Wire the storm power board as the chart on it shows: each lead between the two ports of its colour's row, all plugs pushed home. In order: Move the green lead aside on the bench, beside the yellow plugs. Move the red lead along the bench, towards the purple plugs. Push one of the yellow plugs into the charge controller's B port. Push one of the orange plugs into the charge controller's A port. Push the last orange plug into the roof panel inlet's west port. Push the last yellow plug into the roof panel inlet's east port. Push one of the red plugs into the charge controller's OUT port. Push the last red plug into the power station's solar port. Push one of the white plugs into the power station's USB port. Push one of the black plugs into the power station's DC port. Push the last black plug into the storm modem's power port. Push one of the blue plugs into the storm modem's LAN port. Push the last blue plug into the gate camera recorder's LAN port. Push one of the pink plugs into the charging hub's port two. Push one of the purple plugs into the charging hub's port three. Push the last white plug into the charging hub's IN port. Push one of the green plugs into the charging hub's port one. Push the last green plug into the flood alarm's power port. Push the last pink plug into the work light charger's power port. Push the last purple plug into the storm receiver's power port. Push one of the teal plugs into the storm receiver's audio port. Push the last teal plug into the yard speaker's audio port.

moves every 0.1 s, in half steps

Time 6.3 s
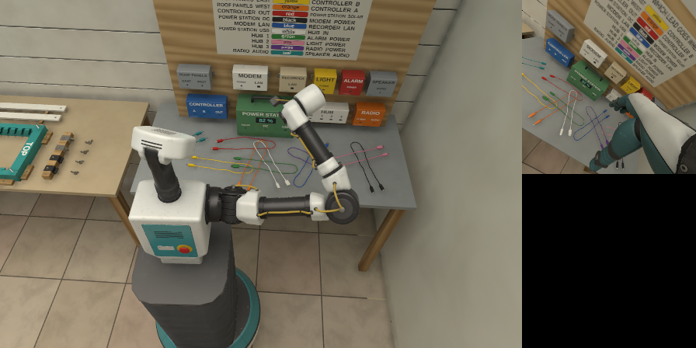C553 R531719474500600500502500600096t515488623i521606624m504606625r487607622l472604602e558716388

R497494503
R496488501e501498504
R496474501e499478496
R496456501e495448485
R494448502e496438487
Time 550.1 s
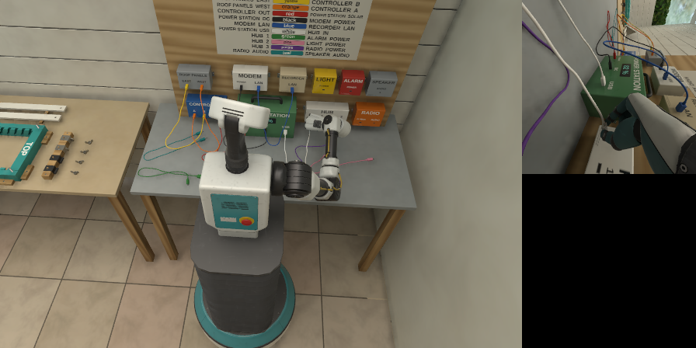C553 R562812565500564576401492507001t515536625i516559627m507545563r490543556l478542551e566790452

hold
hold
hold
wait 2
R495496506505498490500
R493498513509496482500
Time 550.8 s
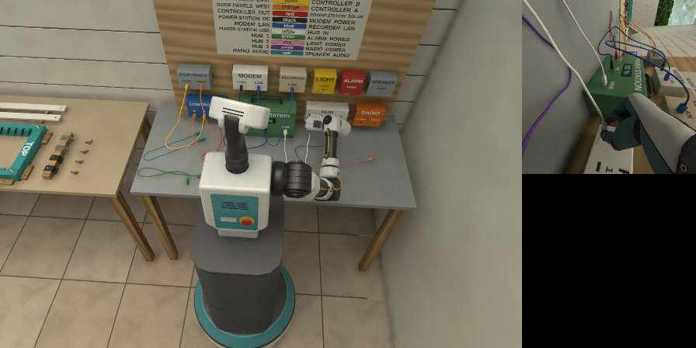C553 R562812565502563578400496506001t515536625i516559627m507545563r490543556l478542551e566790452

R492498515508498485500
R495498512
R498496507
R501496504
R500496500
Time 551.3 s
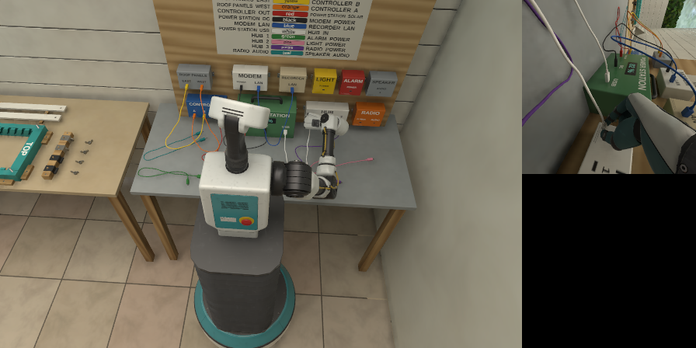C553 R562812568505561579400500506001t515536625i516559627m507545563r490543556l478542551e563790455

hold
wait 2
R503496495497492509500
R506496494495484518500
R508494498495486516500t501511496i501489496m500500501
R503496501t501510497i501490497
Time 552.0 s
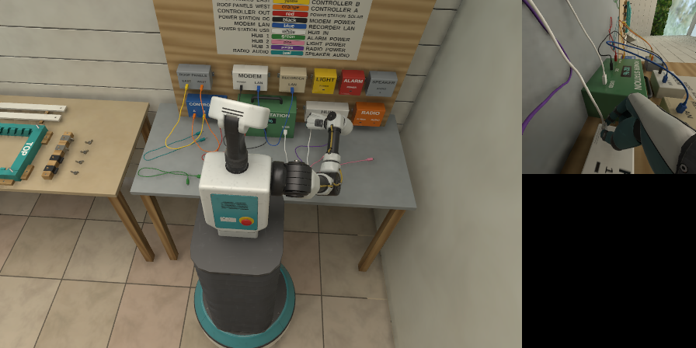C553 R563812567494563578400492499001t515536624i516559627m507545563r490543556l478542551e566786457

R497494505
hold
R497496505
R499496504
R499496509500498500500
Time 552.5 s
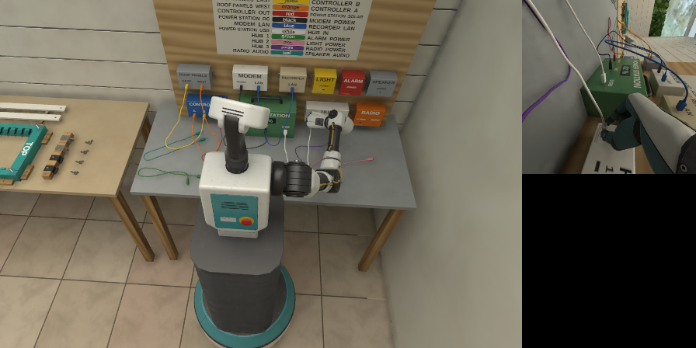C553 R562812569493563577400491498001t515536624i516559627m507545564r490543556l478542551e566785459

R499496509500496500500
R500496508500496500500
R500494508500496500500t501511497i502488496
Rt501512496i502486495m500500499
Rt501514496i502485495
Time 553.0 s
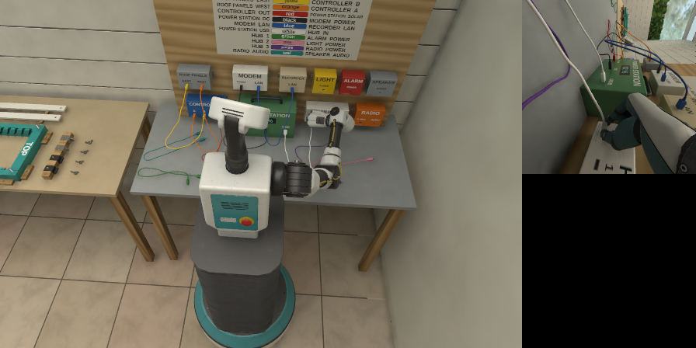C553 R563812570490564577401490495001t515536624i516559626m507545564r490543556l478542551e565783463

Rt501516494i503483494l500500499
Rt501518494i503482494
Rt501519493i503480493
hold
R497498505t502526489i505471487l501500501
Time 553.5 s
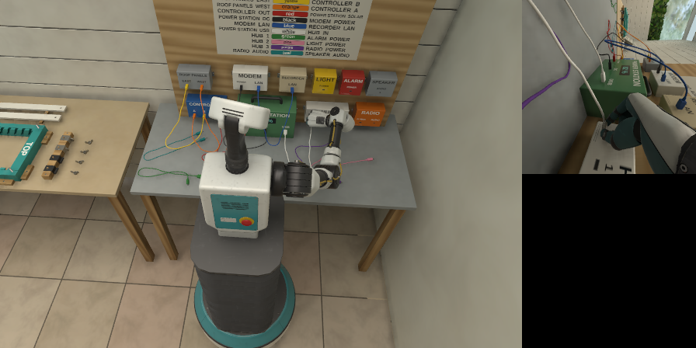C553 R563812570490564576401490495000t515537624i515559627m507545563r490543556l478542551e565783463

R498498507500498500500t503532485i507466483
R499498511t503532484i507466482
R498496515500498500500
R499496517
R498496520502498499500
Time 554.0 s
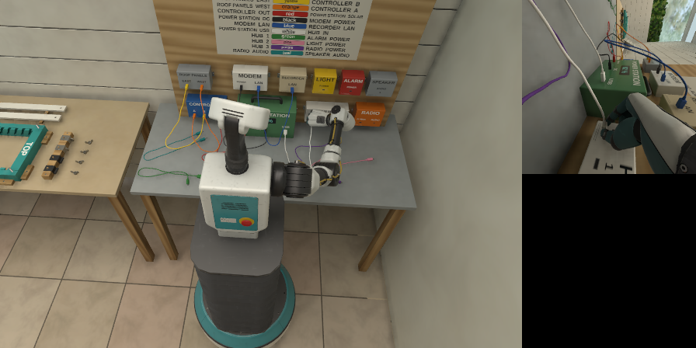C553 R563812571488564576401490493000t515538624i516558626m507545563r490543556l478542551e565781465

R498498520
hold
R498498513
hold
hold
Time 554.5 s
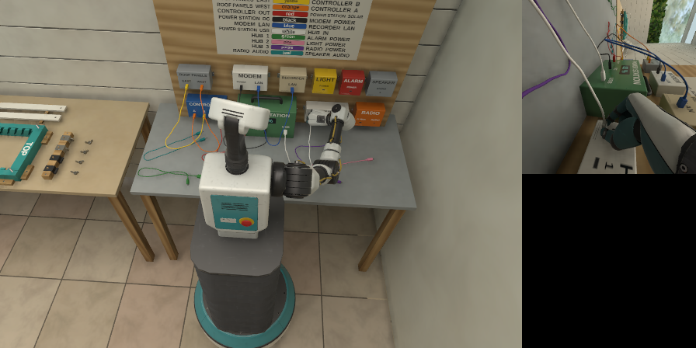C553 R563812572488564576401490492000t516538624i516559627m507545563r490543556l478542551e564780467

Rt501530486i507465482l500500499
R499500503500500500500
hold
hold
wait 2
R498498501500500500500
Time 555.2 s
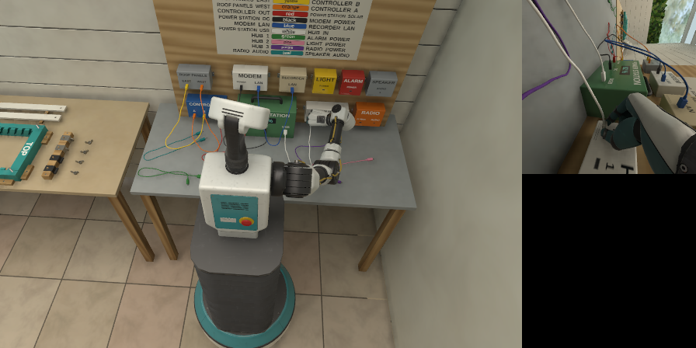C553 R563812572487564576401490492000t515538624i516559627m507545563r490543556l478542550e565780467

hold
R498498501
hold
hold
R497496499
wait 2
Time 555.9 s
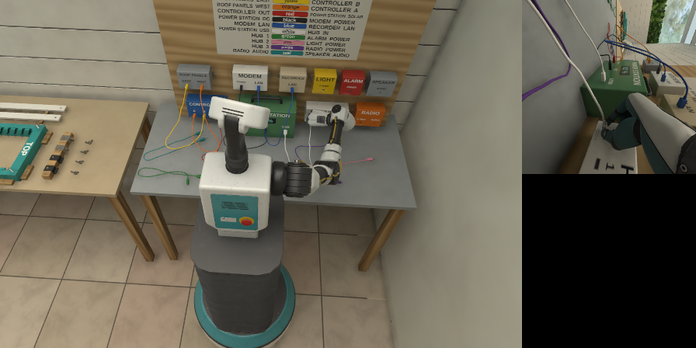C553 R563812572487564575401490492000t515538624i516559626m507545563r490543556l478542550e565780466

hold
Rt501521492i505476490
Rt500505498i501494498
Rt500499500i500501500
Rt500497500i500503500
Rt500493500i499506499m500500501r500499501l500500501
Rt500489500i499508498m500499505r500498504l500499503
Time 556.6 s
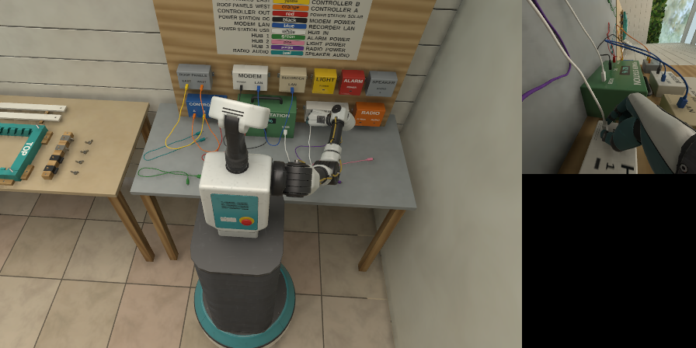C553 R563812572487564575401490492004t515534624i515563626m507545563r490543556l478542551e565780466

Rt500492500i499506499m500499504l501497504
Rt500496500i500502499m500499507r500499506l500499504
R498494494t500498500i500501500m500500504l500499502
R498484488501502497500m499501504r500500502l500500502
R499474475503504497500i500500501m499501503r500500502
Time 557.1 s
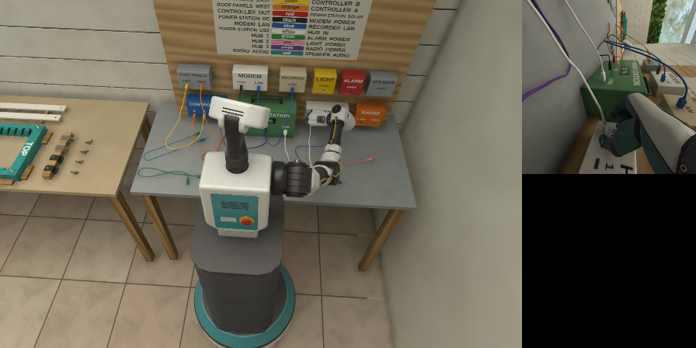C553 R563812572487564576401490492015t515526624i515569625m507543570r490541563l478540555e565781465

R497462451501504497500i500499500r500500502l501500502
R498458427497506499500m500500502
R496458415490514495500m500500502r500500502l500500502
R497466417483526493500l500500502
R499476425478540490500r500499501
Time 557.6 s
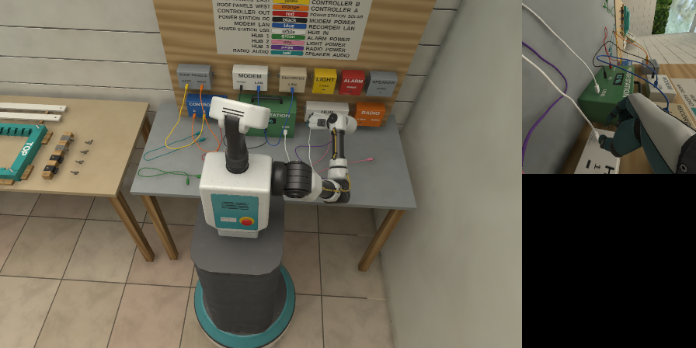C553 R564803555499569573400494504015t515525624i515569625m506544574r490541565l478539558e574787446

R506486433476550491500
R509490434479556492500
R514492431481558493500
R515492426484558495500
R518492423486560494500
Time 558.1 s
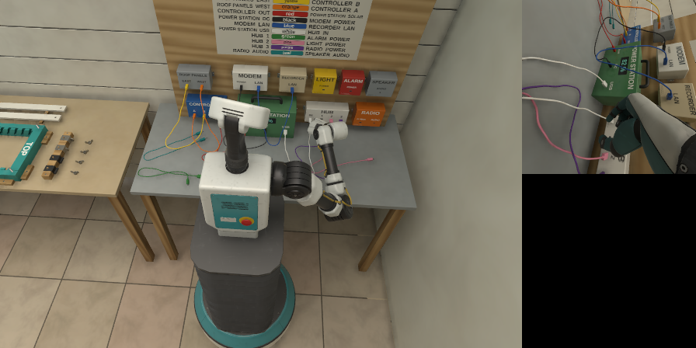C553 R568801537533579552413505548015t515525624i515569625m506544574r490540566l478539559e574792430

R517492421488560495500
R519492419491560497500
R518492423493556498500
R518494429493550498500
R514494443495540497500
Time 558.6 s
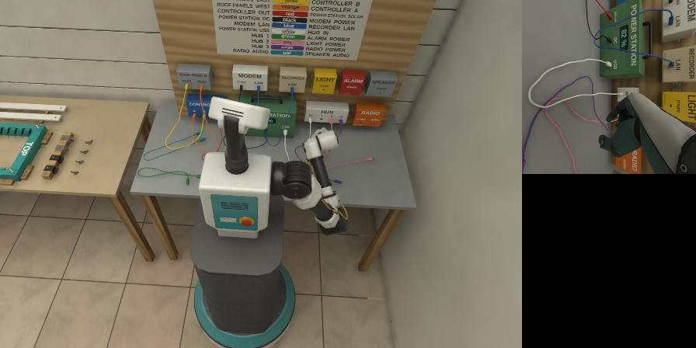C553 R573800518552581527442510581015t515525624i515569625m506544574r490540566l478539559e569797419

R512496457497530499500
R505498477497516499500
hold
hold
hold
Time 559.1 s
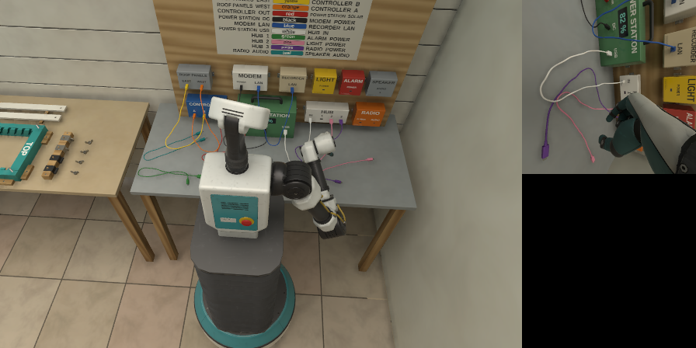C553 R576799510557581516457512589015t515525624i515569625m506544574r490540566l478539559e567798417

R496498501
hold
B500501500
B500504502
B499510505
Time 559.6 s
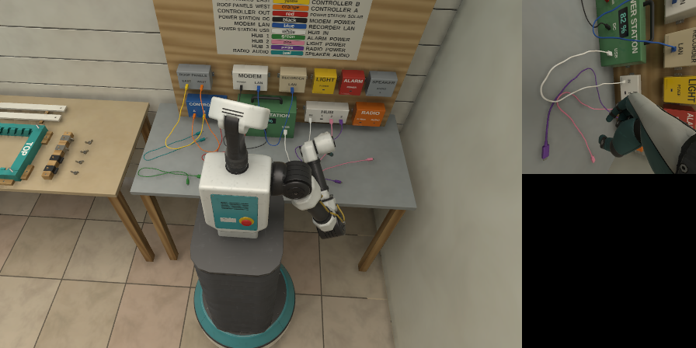C553 R575799510557581516457513589015t515525624i515569625m506544574r490540566l478539559e566798417

B497518509
B496526512
B495533515
B495538517
B494544520
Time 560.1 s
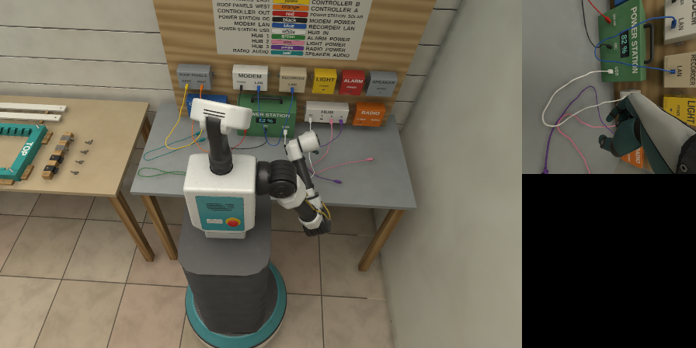C553 R557799513556581519453513587015t515525624i515569625m506544574r490540566l478539559e551799420

B493549523
B491554525
B491558527
B490562529
B490566531
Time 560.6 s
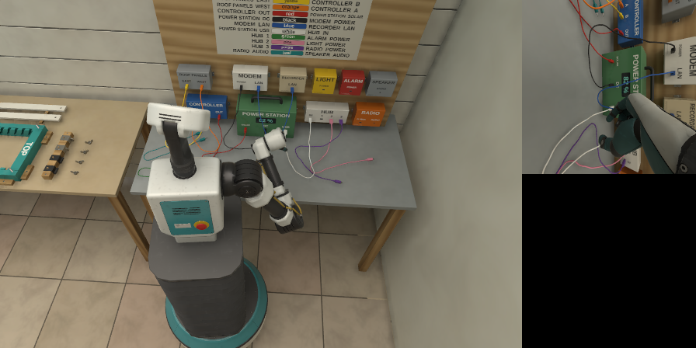C553 R524799516554581523446513583015t515525624i515569625m506544574r490540566l478539559e523799423

B489567531
B489569531
B489570532
B489570533
B489568532
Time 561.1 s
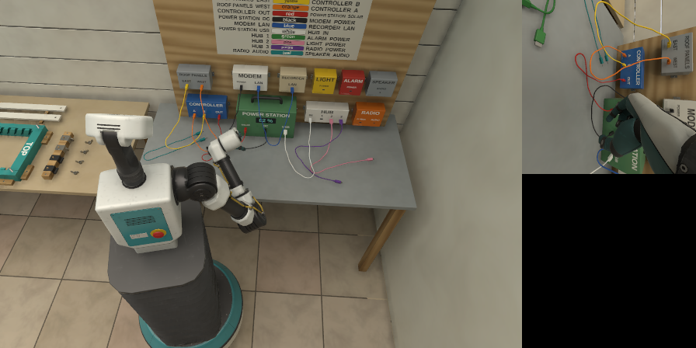C553 R473799516551581529436513576015t515525624i515569625m506544574r490540566l478539559e487798423

B489567531
B490565530
B490563529
B491559527
B491555525
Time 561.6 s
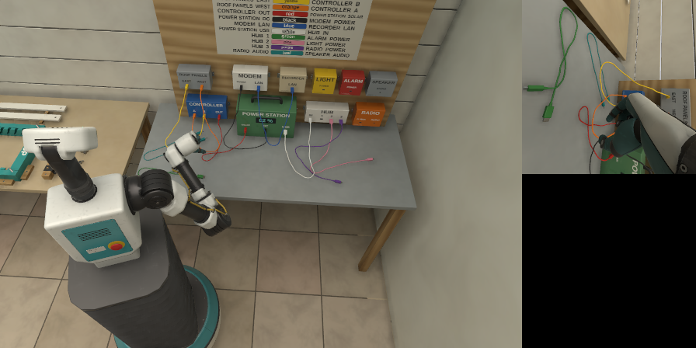C553 R433799511548581534429513569015t515525624i515569625m506544574r490540566l478539559e454798419

B492550523
B493544521
B494538518
B495532515
B497526512
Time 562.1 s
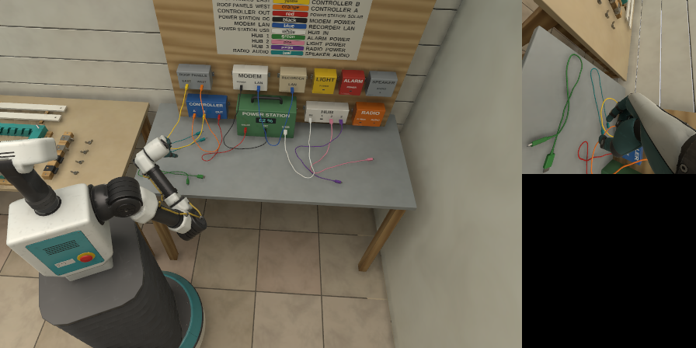C553 R403799504545581538424513564015t515525624i515569625m506544574r490540566l478539559e433798415

B498519509
B498511505
B499505502
hold
hold
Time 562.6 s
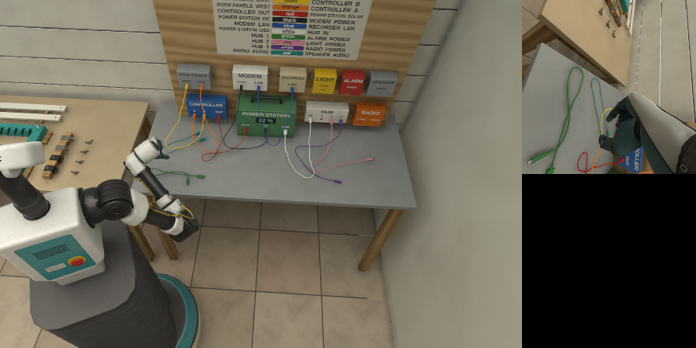C553 R394799502545581539423513562015t515525624i515569625m506544574r490540566l478539559e427798414

hold
hold
R496498497500502500500
R512502500500514502500
R530510500501530504500
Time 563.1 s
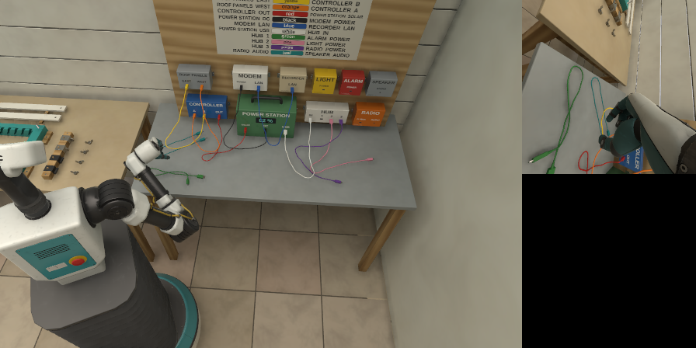C553 R395800502545581537425512565015t515525624i515569625m506544574r490540566l478539559e427798413

R548516501501544504500
R559522500503552506500
R567522499505560509500
R569526498505562509500
R571526498507564509500
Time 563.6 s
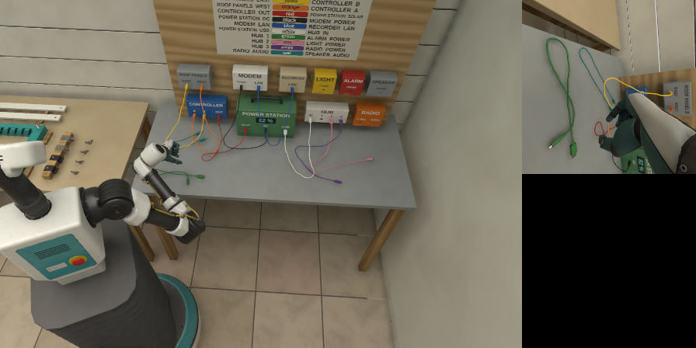C553 R411806501552584516461506592015t515525624i515569625m506544574r490540566l478539559e434795410

R569528498509562507500
R565532497509558505500
R559540496509554505500
R543548496508538503500
R525552495506524501500
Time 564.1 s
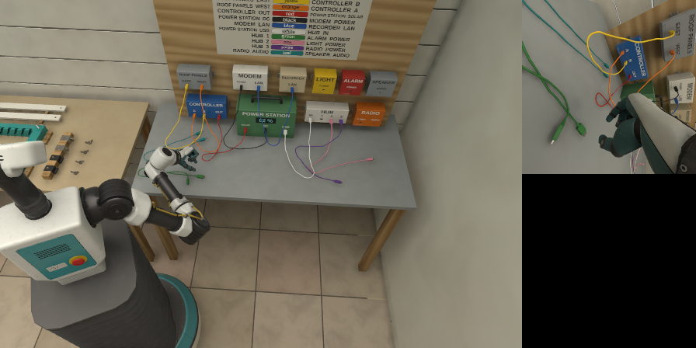C553 R426815500550586498506498600015t515525624i515569625m506544574r490540566l478539559e437793408

R508536497502510500500
hold
hold
R498498500
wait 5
R496496501
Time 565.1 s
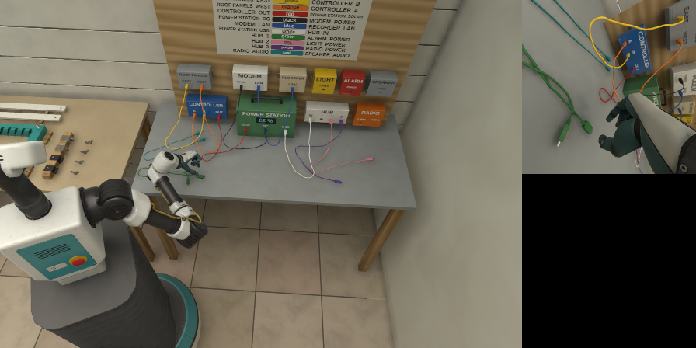C553 R428820499550587497511497599015t515525624i515569625m506544574r490540566l478539559e435794406

hold
R496498501
hold
hold
hold
R498506500499504492500
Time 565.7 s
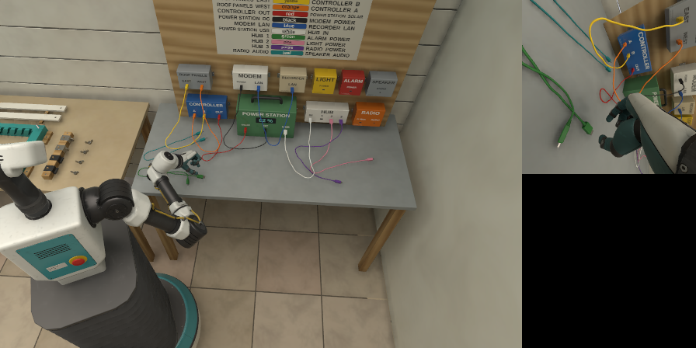C553 R427821500550587497511497599015t515525624i515569625m506544574r490540566l478539559e435795407

R498514500498506484500
R494520499497506479500
R494518501499506478500
R494520501499504478500
R496522499497502477500
